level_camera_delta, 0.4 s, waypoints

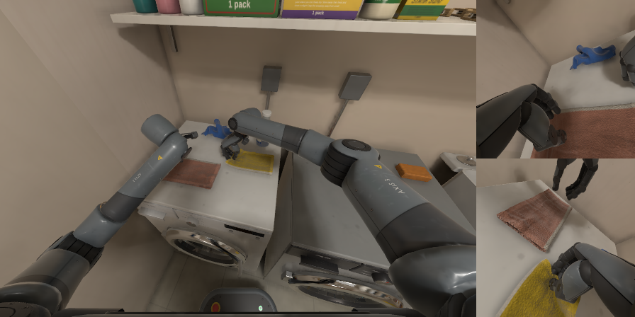R -25 533 524, 18 98 -5, -95 19 24, 2, tips 17 42 120, 25 60 124, 6 61 124, -14 58 121. L -236 455 461, 0 100 -1, 34 -1 -94, 32, tips 16 -23 123, 26 -71 125, 6 -71 124, -15 -71 121. Base. Head 0 46. Camera 1400, 0 72 70, 100 0 0

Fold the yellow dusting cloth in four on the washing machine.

R506502499499500498498t503521490i499484494m500491497r500497500 L500500501500500500499t500500500i500500499m500500500r500500500 B500500500
